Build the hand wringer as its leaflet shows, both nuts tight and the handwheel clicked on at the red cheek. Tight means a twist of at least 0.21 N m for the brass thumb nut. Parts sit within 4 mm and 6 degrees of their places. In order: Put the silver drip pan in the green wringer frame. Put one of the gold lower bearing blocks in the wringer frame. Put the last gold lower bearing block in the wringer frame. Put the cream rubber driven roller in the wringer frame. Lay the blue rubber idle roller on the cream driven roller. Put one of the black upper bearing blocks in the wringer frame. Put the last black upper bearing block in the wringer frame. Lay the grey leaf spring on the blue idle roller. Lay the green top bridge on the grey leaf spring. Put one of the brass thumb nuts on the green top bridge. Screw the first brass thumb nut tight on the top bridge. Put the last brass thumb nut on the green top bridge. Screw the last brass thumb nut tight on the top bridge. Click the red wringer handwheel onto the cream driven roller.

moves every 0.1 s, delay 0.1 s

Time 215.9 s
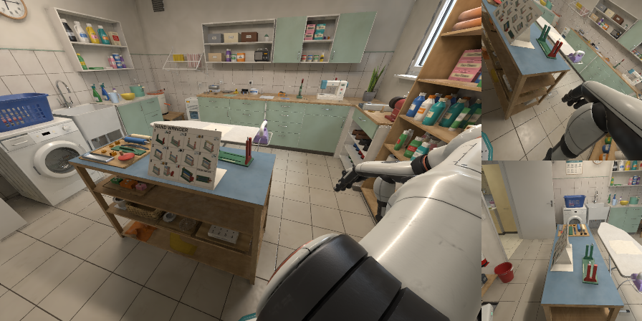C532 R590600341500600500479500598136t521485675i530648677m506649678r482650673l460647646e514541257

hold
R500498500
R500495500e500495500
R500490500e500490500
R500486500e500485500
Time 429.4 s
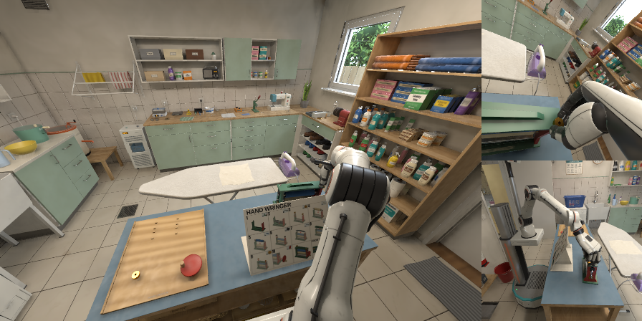C532 R616656434500600499538501592018t530546676i524590678m503581678r486560588l469558579e558562316

Rt501495500i502504500m496503500
Rt494495500i507501500m502506500
Rt486497500i513496500m509509500
Rt482500500i515491500m514510500
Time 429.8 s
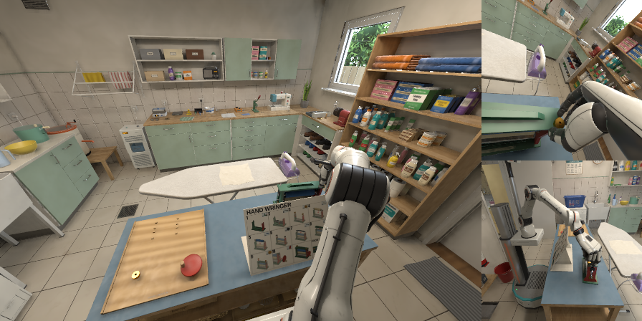C532 R616656434500600499538501592028t527541677i530594678m502586678r486560588l469558579e558562316

Rt486503500i510491500m512506500
Rt494506499i503492499m507500499
Rt500510499i497493499m503495499
Rt503512499i495493499m500492499
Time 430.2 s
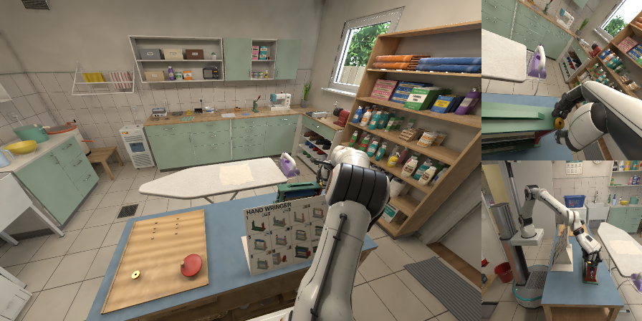C532 R616656434500600499538501592023t512544676i542583677m516593678r486560588l469558579e558562316

Rt505509499i496496500m499493499
Rt506508498i497498499
Rt507508498i496499499m497493498
Rt508508498i495500499m495492498
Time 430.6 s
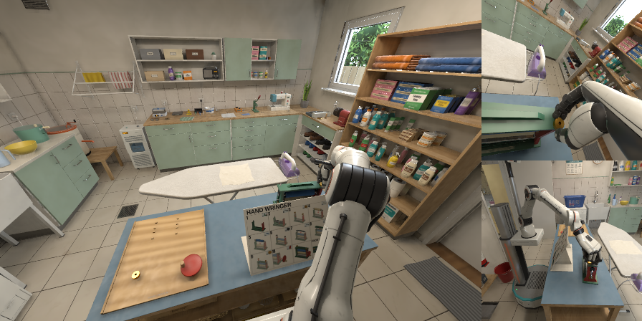C532 R616656434500600499538501592019t513546677i538582678m516591678r486560588l469558579e558562316

Rt510508498i494500499m493491498
Rt510509497i493500498m493490498
Rt510510497i493499498m494490498
Rt508511497i493498498m495490498
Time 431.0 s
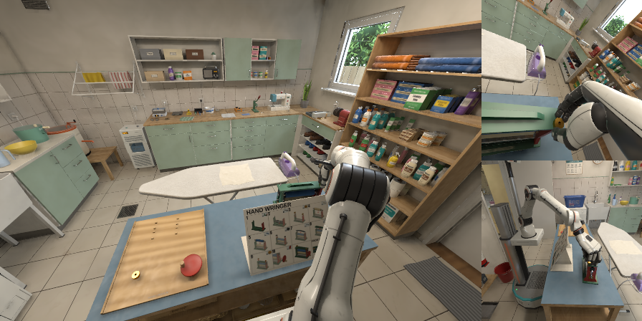C532 R616656434500600499538501592021t523545677i531588678m508587678r486560588l469558579e558562316

Rt506511498i495496499m497491498
Rt504500500i497501500m497497500
Rt503497500i499504500m496500500
Rt502496500i501504500m496502500
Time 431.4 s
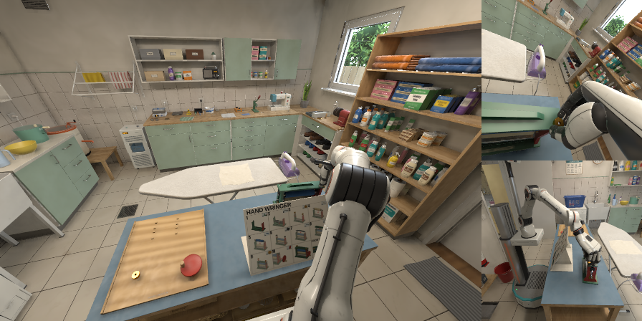C532 R616656434500600499538501592020t530545677i525591678m502582678r486560588l469558579e558562316

Rt497495500i505502500m500505500
Rt489496500i511498500m507509500
R500499498t483499500i514493500m513510500
Rt483501500i513491500m514508500
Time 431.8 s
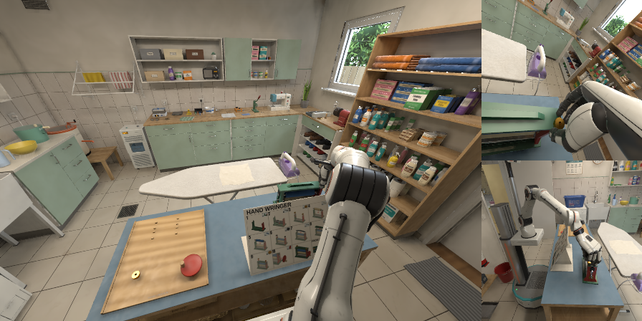C532 R616656434500600499538501592029t524540677i533593678m504589678r486560588l469558579e558562316

Rt490504500i506492500m509502500
Rt498508499i500493499m504497499
Rt503512499i495493499m501493499
Rt506510499m499492499
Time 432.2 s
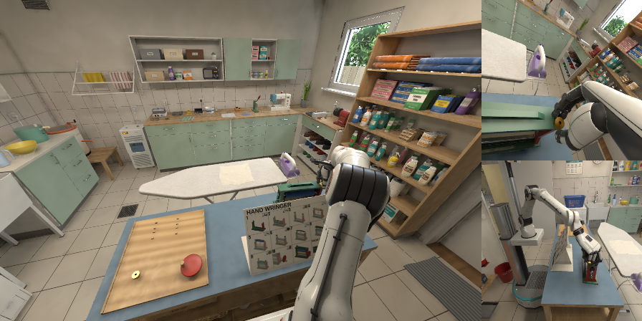C532 R616656434500600499538501592020t511546676i541582677m516592678r486560588l469558579e558562316

Ri496497499
Rt507507498i496498499m497493498
R499499499t508507498i495499499m495493498
Rt510508498i494500499m494492498
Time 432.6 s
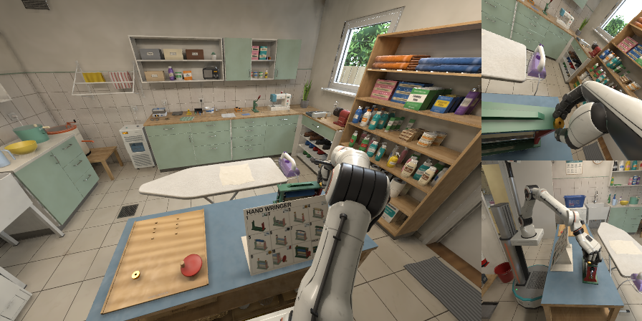C532 R616656434500600499538501592020t514546677i538583678m515591679r486560588l469558579e558562316

Rt510509498i493500499m493491498
Rt510510497i493499498m494490498
Rt509510497i493498498m495490498
Rt507511497i494497498m497491498
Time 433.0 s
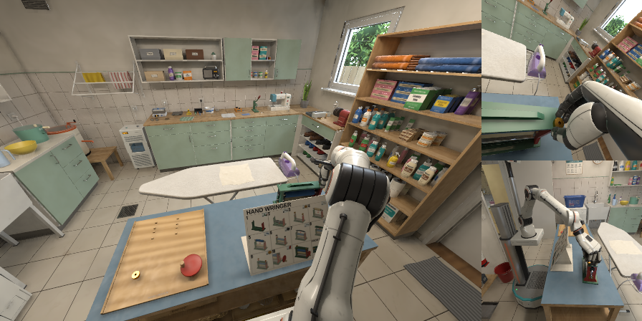C532 R616656434500600499538501592021t524545677i529589678m507585678r486560588l469558579e558562316

Rt504501500i496501500m497496500
Rt503498500i499503500m496499500
Rt503496500i500504500m496502500
Rt500496500i503503500m498503500
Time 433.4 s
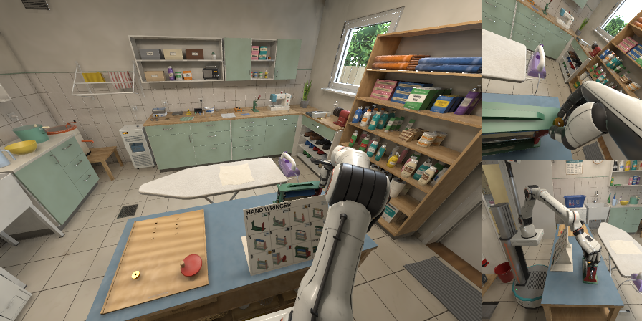C532 R616656434500600499538501592021t530544677i525592678m501582678r486560588l469558579e558562316

Rt493496500i508500500m504507500
Rt485498500i514495500m510510500
Rt482500500i514491500m514510500
Rt487503500i509491500m511505500
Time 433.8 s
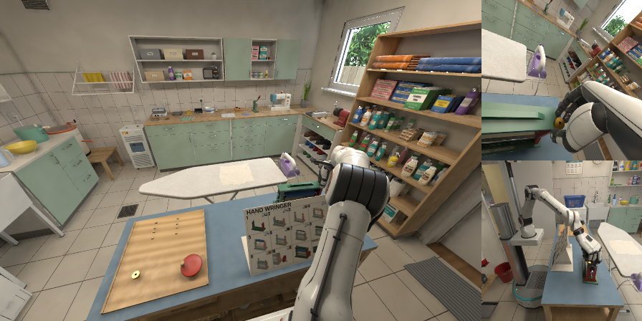C532 R616656434500600499538501592030t520540677i537591678m507591678r486560588l469558579e558562316

Rt495507499i502492499m506499499
Rt501511499i497493499m502494499
Rt504511498i495493499m500492499
Rt505508499i496497500m499493499
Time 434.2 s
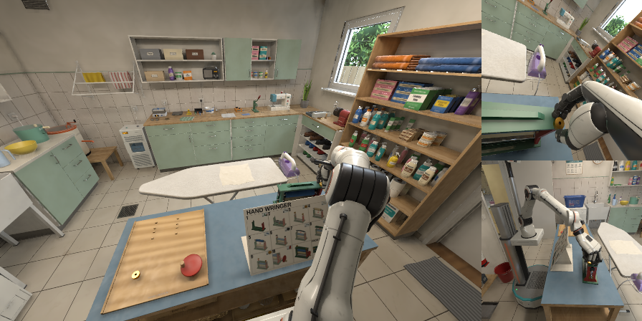C532 R616656434500600499538501592019t512546677i540581677m516592678r486560588l469558579e558562316

Rt506508498m498493498
Rt507508498i496499499m496493498
Rt509508498i495500498m494492498
Rt510508498i493501498m493491498
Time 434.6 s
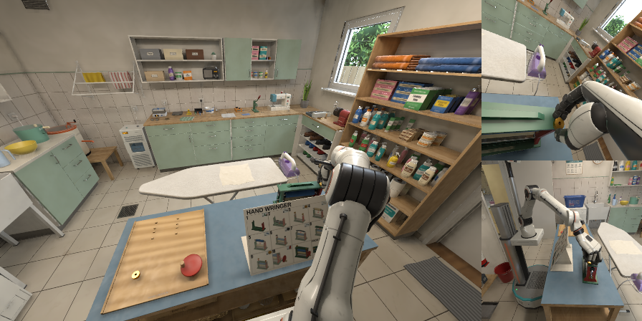C532 R616656434500600499538501592020t515545677i537583678m514590678r486560588l469558579e558562316

Rt511509497i493500498m493490498
Rt510510497i492499499m495490498
Rt508511497i493497499m496490498
Ri495496499
